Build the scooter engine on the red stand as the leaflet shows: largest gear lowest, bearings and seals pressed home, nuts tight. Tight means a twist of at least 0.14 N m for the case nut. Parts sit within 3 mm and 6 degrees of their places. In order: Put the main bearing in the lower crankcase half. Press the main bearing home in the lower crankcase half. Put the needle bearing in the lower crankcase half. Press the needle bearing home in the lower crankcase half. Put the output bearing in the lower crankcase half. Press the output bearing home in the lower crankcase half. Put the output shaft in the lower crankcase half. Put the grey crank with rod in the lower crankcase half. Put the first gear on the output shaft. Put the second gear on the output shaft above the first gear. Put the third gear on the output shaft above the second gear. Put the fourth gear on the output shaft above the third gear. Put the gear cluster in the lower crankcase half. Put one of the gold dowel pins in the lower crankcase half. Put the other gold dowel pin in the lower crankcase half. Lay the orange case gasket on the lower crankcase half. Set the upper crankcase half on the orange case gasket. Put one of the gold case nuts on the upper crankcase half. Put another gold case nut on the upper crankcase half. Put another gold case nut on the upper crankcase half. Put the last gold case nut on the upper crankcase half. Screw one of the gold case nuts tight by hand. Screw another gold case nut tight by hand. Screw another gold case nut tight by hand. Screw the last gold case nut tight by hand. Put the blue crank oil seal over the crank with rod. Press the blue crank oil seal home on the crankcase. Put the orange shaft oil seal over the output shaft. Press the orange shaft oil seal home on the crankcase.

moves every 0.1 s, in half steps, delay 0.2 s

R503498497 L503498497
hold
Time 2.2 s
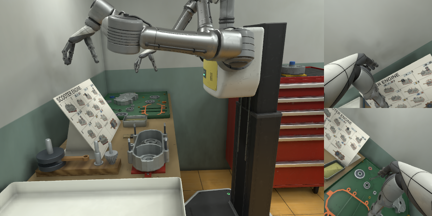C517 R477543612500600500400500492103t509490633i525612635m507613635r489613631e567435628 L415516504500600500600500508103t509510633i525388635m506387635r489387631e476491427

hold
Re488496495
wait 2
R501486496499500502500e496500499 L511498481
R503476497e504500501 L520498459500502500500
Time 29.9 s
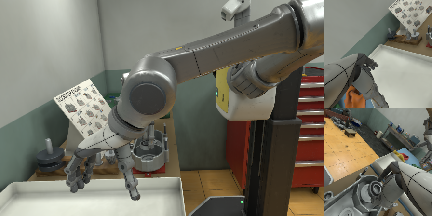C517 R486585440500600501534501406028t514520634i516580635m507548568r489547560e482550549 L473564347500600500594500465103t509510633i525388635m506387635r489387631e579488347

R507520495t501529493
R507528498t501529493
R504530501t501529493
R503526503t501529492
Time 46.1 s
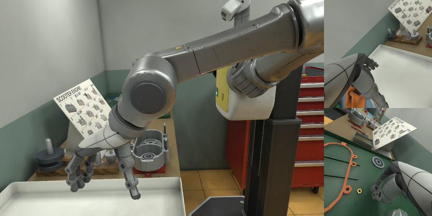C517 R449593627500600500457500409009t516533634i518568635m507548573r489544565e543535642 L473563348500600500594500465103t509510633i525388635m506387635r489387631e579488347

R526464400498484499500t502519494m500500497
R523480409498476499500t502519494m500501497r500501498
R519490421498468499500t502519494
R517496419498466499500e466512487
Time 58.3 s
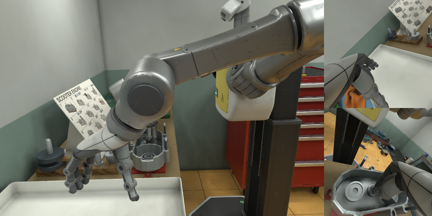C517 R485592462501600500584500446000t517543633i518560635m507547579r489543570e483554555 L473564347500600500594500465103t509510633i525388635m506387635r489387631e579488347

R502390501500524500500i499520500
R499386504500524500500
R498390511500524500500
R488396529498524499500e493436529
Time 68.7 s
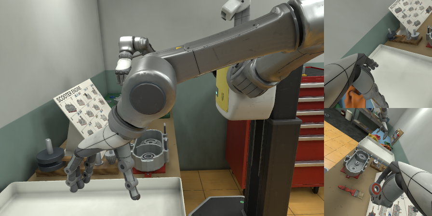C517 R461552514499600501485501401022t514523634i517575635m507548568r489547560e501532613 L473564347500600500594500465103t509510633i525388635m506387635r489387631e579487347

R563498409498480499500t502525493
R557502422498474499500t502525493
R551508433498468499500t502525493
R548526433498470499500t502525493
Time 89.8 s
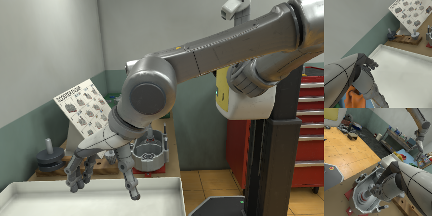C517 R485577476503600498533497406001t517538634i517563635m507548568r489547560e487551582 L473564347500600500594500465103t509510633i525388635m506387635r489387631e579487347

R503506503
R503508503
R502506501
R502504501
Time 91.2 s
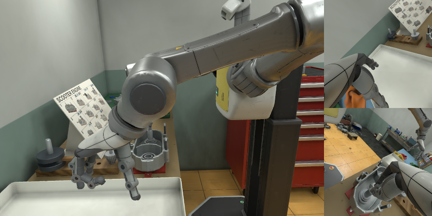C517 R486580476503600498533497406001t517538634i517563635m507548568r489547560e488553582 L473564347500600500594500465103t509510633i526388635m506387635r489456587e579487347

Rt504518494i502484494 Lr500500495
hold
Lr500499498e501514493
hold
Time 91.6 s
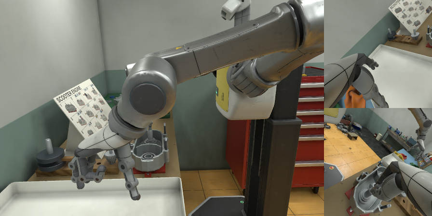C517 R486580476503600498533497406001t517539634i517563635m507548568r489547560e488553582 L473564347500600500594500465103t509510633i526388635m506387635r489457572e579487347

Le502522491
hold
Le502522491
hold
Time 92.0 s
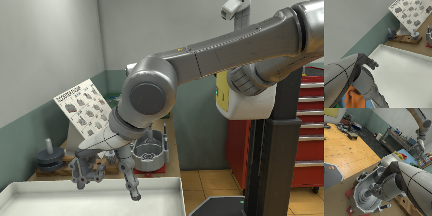C517 R486580476503600498533497406001t517539634i517563635m507548568r489547560e488553582 L473564347500600500594500466103t509510633i526388635m506387635r489456572e580489346

Le499520492
hold
Le500518494
hold
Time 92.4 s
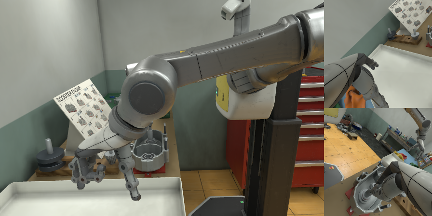C517 R486580476503600498533497406001t517539634i517563635m507548568r489547560e488553582 L473564347500600500594500465103t509510633i526388635m506387635r489456572e581494344

Le500518494
Le498520493
hold
Le497520495
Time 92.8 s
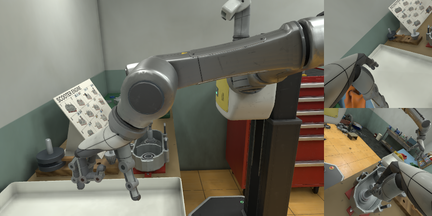C517 R486580476503600498533497406001t517539634i517563635m507548568r489547560e488553582 L473564347500600500594500465103t509510633i526388635m506387635r489456572e582497343

hold
Le497522495
hold
Le498522496
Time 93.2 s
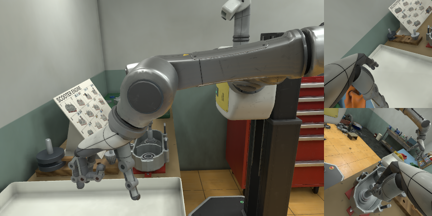C517 R485580476503600498533497406001t517539634i517563635m507548568r489547560e488553582 L473564347500600500594500466103t509510633i526388635m506387635r489456572e583501342

Le497530495
Le497532495
Le498528496
Le495532496
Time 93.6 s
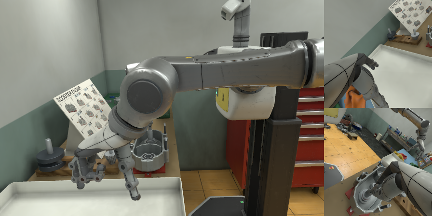C517 R486580476503600498533497406001t517539634i517563635m507548568r489547560e488553582 L473564347500600500594500465103t509510633i526388635m506387635r489456572e583507341

Le500538497
Le497542497
Le494546498
hold
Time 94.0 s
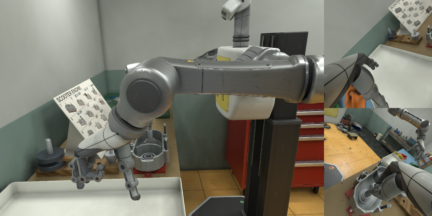C517 R486580476503600498533497406001t517539634i517563635m507548568r489547560e488553582 L473564347500600500594500465103t509510633i526388635m506387635r489456572e584516341

hold
hold
R502496501
hold
hold
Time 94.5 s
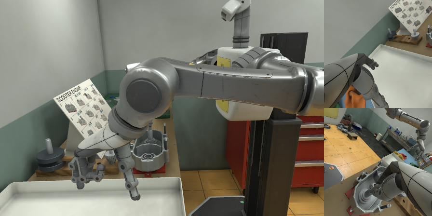C517 R485580476503600498533497406001t517539634i517563635m507548568r489547560e488554582 L473564347500600500594500465103t509510633i526388635m506387635r489456572e583520340

R503498503
hold
Rt502510497i501491497 L498496509
R502500501t500501500i500499500 L486496522500502500500e479460500
R502490501t500499500i500501500 L472496539500504500500e466428502
R503472503 L457498555500506500500e451406508
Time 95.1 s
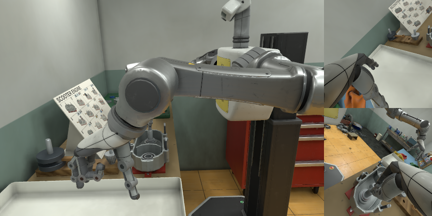C517 R486580475503600498533497406002t517538634i517564636m507548568r489547560e488554582 L472563349500600500594500465103t509510633i526388635m506387635r489456572e582517340

R500448506500502500500t500500499i500501500 L447498567499506502500e432400515
R499430513500508500500t500500499 L440498578499508502500e418406521
R492430530500514500500t499496500i499504500m500500502r500499502 L435496584502508501500e408422526
R484458558500520500500t499494501i499505500m500499505r500498505 L432496587502508501500e404444528
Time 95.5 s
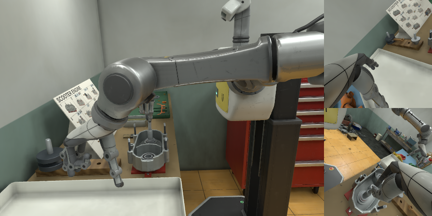C517 R485570476503600498531497405003t516537633i517565636m507548568r489547560e486548583 L461564362500600500592499461103t509510633i526388635m506387635r489456572e569497343

R475482584500524500500r500499506 L431498588500508500500e405466526
R467496601500526500500m499497505r500499506 L431496588500508503500e408482526
R464498609501526498500m499498505r500499505 L431496586500508503500e409484532
R465500610503526500500t500499500r500498504 L432496584500508503500
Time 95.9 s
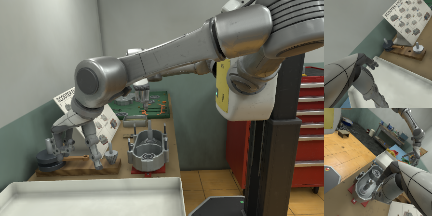C517 R480565492502600497515497401010t515532634i516570636m507546574r489545567e492544598 L446564380501600500589499455103t509510633i526388635m506387635r489456572e550489349

R465500610502524501500 L432498584502508501500
R465500610502524501500m500501502 L432496584502508501500
R464498612503526500500r500500501 L432496584500508503500
R464498612503526500500m500501502 L432496584500510503500e412492559
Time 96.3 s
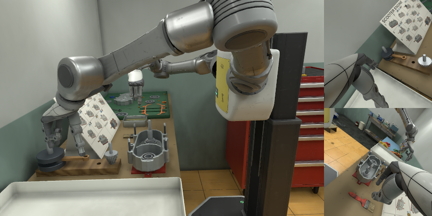C517 R473565512501600498499498400011t515531634i516571636m507545577r489543571e502543612 L433564395501600500587499451103t509510633i526388635m506387635r489456572e536486355

R465500610500524500500 L432498584499512502500
R464500609500524500500m500501502 L432500584499512502500
R462500610503526500500 L435506581500512503500
R464498609503526500500 L436512577500508503500
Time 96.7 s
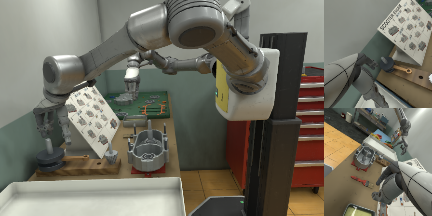C517 R464565538501600497478498402011t515531634i516571636m507546579r489543571e520539630 L416564415501600500582499443103t509510633i526388635m506387635r489456572e514486370

R465498607502526501500 L442516569e431522564
R465498607502526501500 L450518563502502501500e439522561
R466500609503526500500 L460518552500504503500
R465498607503524500500 L469518539
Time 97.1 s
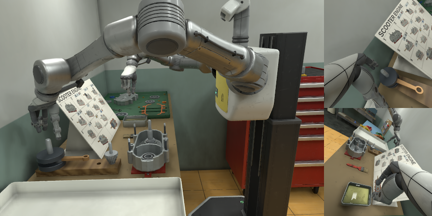C517 R456565561501600498460498408011t515531634i516571636m507547580r489543571e532535637 L404567430501600500580499440103t509510633i526388635m506387635r489456572e501490382

R468498594503524503500 L476516527
R475498574503524503500 L483510520502502501500
R483506556503522500500 L489506512
R486520543503516500500 L497502503
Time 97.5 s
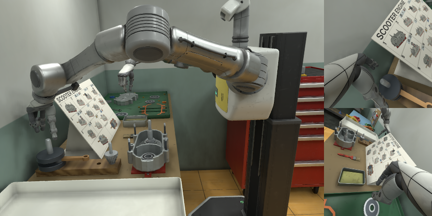C517 R449565582500600499444499417011t515531634i516571636m507547580r489543571e539532641 L398571438500600500578500438103t509510633i526388635m506387635r489456572e495494388

R491528529502510501500
R497528516
R500520503502502501500
hold
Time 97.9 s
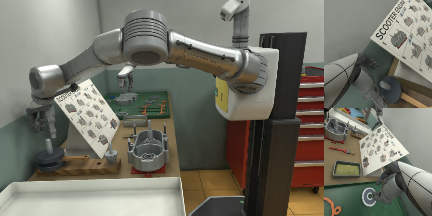C517 R447570589500600499437500422011t515531634i516571636m507547580r489543571e541533642 L397572438500600500578500438103t509510633i526388635m506387635r489456572e494495389

R503500497
hold
hold
hold
hold
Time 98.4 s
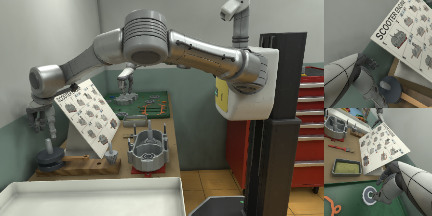C517 R447572589500600500437500422011t515531634i516571636m507547580r489543571e541534642 L397571438500600500578500438103t509510633i526388635m506387635r489456572e494495389

hold
R501498496 L503498497
hold
R501498496
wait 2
L504512495
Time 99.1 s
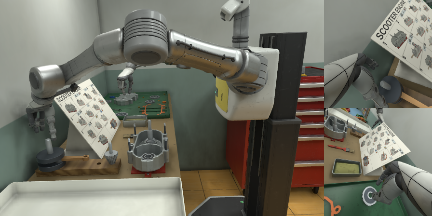C517 R446572588500600500437500422011t515531634i516571636m507547580r489543571e541534642 L397571438500600500578500438103t509510633i526388635m506387635r489456572e494495389

L505528494498500499500
L504544495e488522511
Re496498499 L503552497e488524511
L501554498
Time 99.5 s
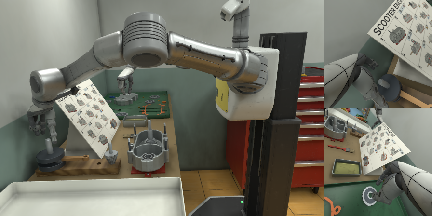C517 R447572588500600500437500422011t515531634i516571636m507547580r489543571e541534642 L397577437501600500578499438103t509510633i526388635m506387635r489456572e493497389

L503552497
L504548498
L503540500
L503534500
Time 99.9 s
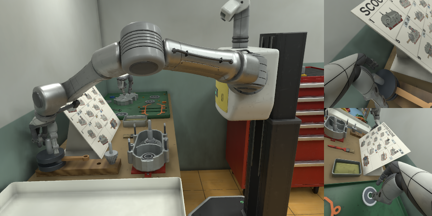C517 R446572588500600500437500422011t515531634i516571636m507547580r489543571e541533642 L397588437501600500578499438103t509510633i526388635m506387635r489456572e491502390

L503526500
L504518498
L501512498
hold
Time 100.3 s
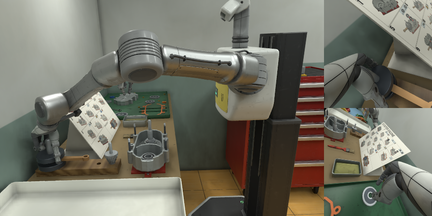C517 R446572588500600500437500422011t515531634i516571636m507547580r489543571e541533642 L397594437501600500578499438103t509510633i526388635m506387635r489456572e490506390

L503500500
hold
Lt501495501i500504501m500504500
Lt501493501i500506501m500505500
Li500505500m500505500
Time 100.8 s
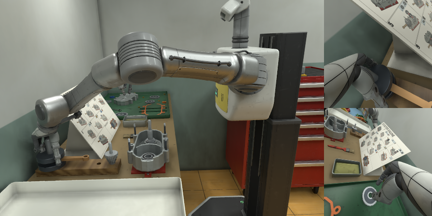C517 R446572588500600500437500422011t515531634i516571636m507547580r489543571e541533642 L397595437500600500578499438103t509510633i526388635m506388635r489456572e490506390

Lt501496500i500498500m500505500
Lt501497500m500505500
Lt501496500m500505500
Lt500501500i500499500m500505500
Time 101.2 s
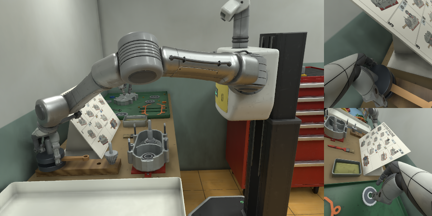C517 R446572588500600500437500422011t515531634i516571636m507547580r489543571e541533642 L397595437500600500578499438094t510502634i526390635m506395635r489456572e490506390

Lt500499500m500501500
Lt501473500i499512503m500512499r500500498
Lt504447493i498526504m500525497r500500497
Lt507431482i498536503m500535493r500500497
Lt506432482r500500497
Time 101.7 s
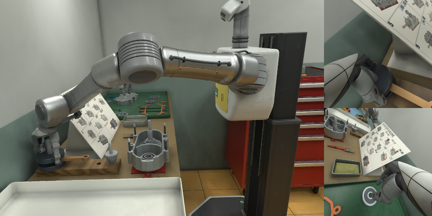C517 R446572588500600500437500422011t515531634i516571636m507547580r489543571e541533642 L397595437501600499578499438086t511498634i526392636m506399635r489456570e490507390

Lt507431479i498533501m499536492r500500497
Lt507430479r500500497
Lt507430479i497531501r500500497
Lt507430479i497529501m500533492r500499497
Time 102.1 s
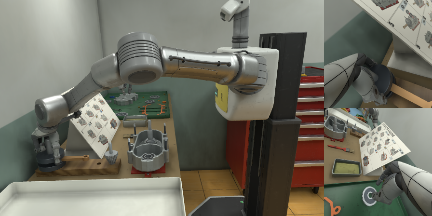C517 R446572588500600500437500422011t515531634i516571636m507547580r489543571e541533642 L397595437502600499578498438083t510499634i526397637m506401635r489456566e490507391

Lt507430479r500499497
L503492497t507430479r500499497
L503484497t507430479r500499498e499492504
L503470497t507430478e504484501
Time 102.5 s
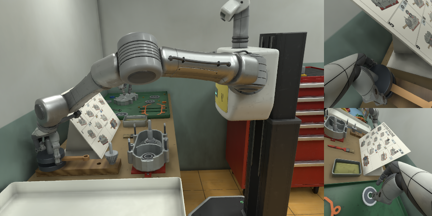C517 R446572588500600500437500422011t515531634i516571636m507547580r489543571e541533642 L397595437502600499578498438083t511499634i526397637m506402635r489455562e489507391

L503452500t507430478r500498499
L503432500t508430479i497532501
L503416503502504504500t508430478
L504394501500510503500t508430478
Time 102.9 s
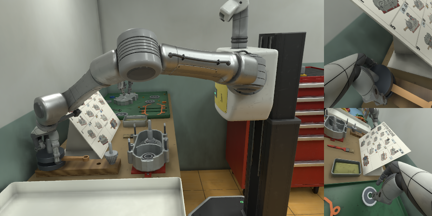C517 R446572588500600500437500422011t515531634i516571636m507547580r489543571e541533642 L397593437502600499578498438083t510499634i526397637m506402635r489453561e490504391

L504392501500514503500t508430478
L504392501500518503500t508430479e503488497
L506398500500520500500t508430478e502488504
L504396501500520500500t508430478i497532500e496490510
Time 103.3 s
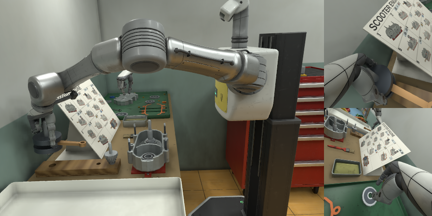C517 R446572588500600500437500422011t515531634i516571636m507547580r489543571e542533642 L397575437500600499573500432083t510499634i526398637m506402635r489453560e493499387

L506396500500518500500t508430478e495486514
L507400501500518500500t508430478e493486520
L507400501500518500500t508430478e490488523
L511400502500518500500t508430478e490484526
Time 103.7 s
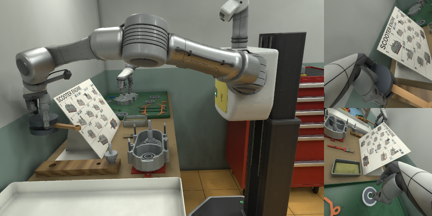C517 R446572588500600500437500422011t515531634i516571636m507547580r489543571e541533642 L398556436499600499562500421083t510499634i527398637m506402635r489453560e495495387

L518400500500518500500t508430479e493476526
L530404502500520500500t508429479e500476518
L544410501500520500500t508430478e506476505
L558422500500522500500t508430478e514476493
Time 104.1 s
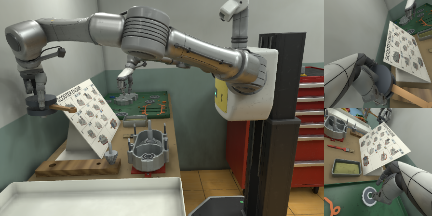C517 R446572588500600500437500422011t515531634i516571636m507547580r489543571e541533642 L399541436499600500552500415083t510499634i527398637m506402635r489453560e495492389

L571438501500526500500t508430478e520480483
L580454503500528500500t508430478e525486474
L585468503498528499500t508430478e529490470
L587480501498526499500t508430478e532492467
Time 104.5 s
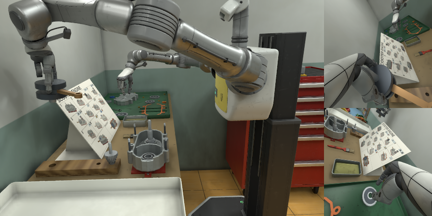C517 R446572588500600500437500422011t515531634i516571636m507547580r489543571e541533642 L413528437498600500534501406083t510499634i527398637m506402635r489453560e502486383

L588486502500522497500t508430478e536494465
L588488502501520498500t508430478e536496465
L590488504501518498500t508430478e536496468
L588486502498518499500t508430478e536496471
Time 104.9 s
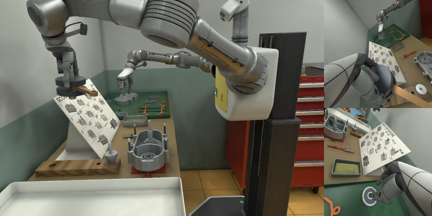C517 R446572588500600500437500422011t515531634i516571636m507547580r489543571e541533642 L430528437498600500517500401083t510499634i527398637m506402635r489453560e511485373

L590486504498520499500t508430478e535496472
L588488502500520497500t508430478e534496474
L588488502500518497500t508430478e535498475
L588488502500518497500t508430478e534500476
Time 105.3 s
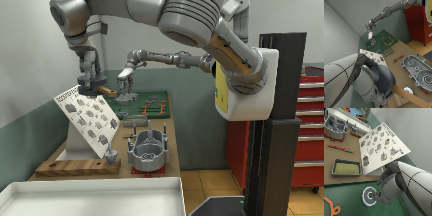C517 R446572588500600500437500422011t515531634i516571636m507547580r489543571e541533642 L446527437498600500505500400083t510499634i527398637m506402635r489453560e518484367

L588488502500520500500t508430478e532500478
L587492504501522498500t508429478e530500481
L587498504500526497500t508430478e523502486
L582506503500528497500t508430478e519504487
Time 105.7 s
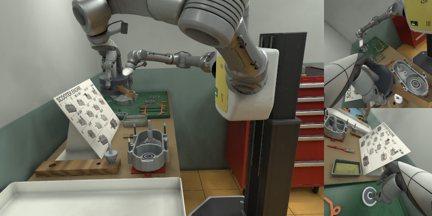C517 R446572588500600500437500422011t515531634i516571636m507547580r489543571e541533642 L463528438497600500491500400083t510499634i527398637m506402635r489453560e527484361

L577518503498528499500t508430478e516506488
L567534502498526499500t508430478e511510491
L556548503500524497500t508430478e504514493
L540558503500520497500t508430478e494518495
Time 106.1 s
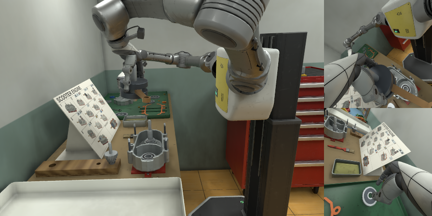C517 R446572588500600500437500422011t515531634i516571636m507547580r489543571e541533642 L481534438497600500469499405083t510499634i527398637m506402635r489453560e534486356

L526566501498518499500t508430478e486518498
L514568502500516500500t508430478e476520503
L507568501500516500500t508430478e471522506
L504562501500518500500t508430478e468520509
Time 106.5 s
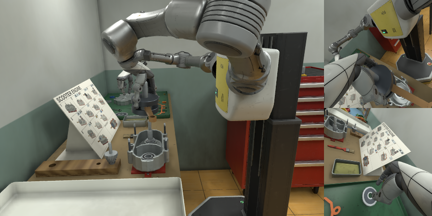C517 R446572588500600500437500422011t515531634i516571636m507547580r489543571e541533642 L486551438498600500456500410083t510499634i527398637m506402635r489453560e532491355

L503558500500518500500t508430478e467522511
L502548501500514500500t508430478e470520511
L502542501499512502500t508430478e470522511
L504532501499512502500t508430478e477516509
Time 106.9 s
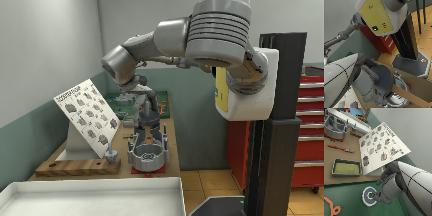C517 R446572588500600500437500422011t515531634i516571636m507547580r489543571e541533642 L486566439499600501446500416083t510499634i527398637m506402635r489453560e526496356

L504526501499510502500t508430478e479514509
L504518501500508500500t508430478e482512508
L503510500500506500500t508430478e485508508
L503500500t508430478e489504506
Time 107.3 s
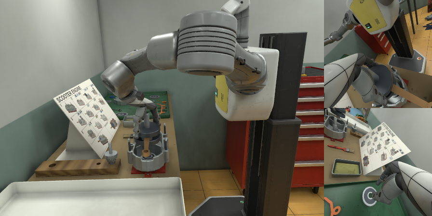C517 R446572588500600500437500422011t515531634i516571636m507547580r489543571e541533642 L486575439498600501440499420083t510499634i527398637m506402635r489453560e523499357

Lt508430478e493502505
L504486501t508430478
Lt508430478
Lt508430478
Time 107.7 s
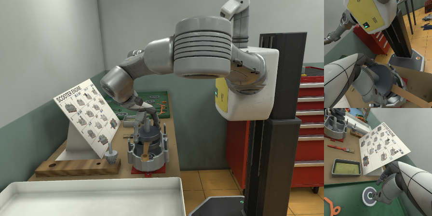C517 R446572588500600500437500422011t515531634i516571636m507547580r489543571e541533642 L486577439499600501438500421083t510499634i527398637m506402635r489453560e522500357

Lt508430478
Lt508430478
Lt508430478
Lt508430478
Lt508430478
Lt508430478
Lt508430478
Lt508430478
L503482503t508430478
Lt508430478
Lt508430478
Lt508430478
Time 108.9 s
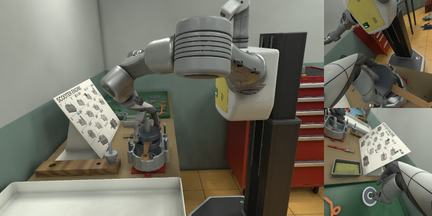C517 R446572588500600500437500422011t515531634i516571636m507547580r489543571e541533642 L486577439499600501438500421083t510499634i527398637m506402635r489453560e522500357

Lt508430478
L504486501t508430478
L503492503493500499500t508430478
L502498501487500499500t508430478
L500504503487502499500t508430478
L502508501491502498500t508430478
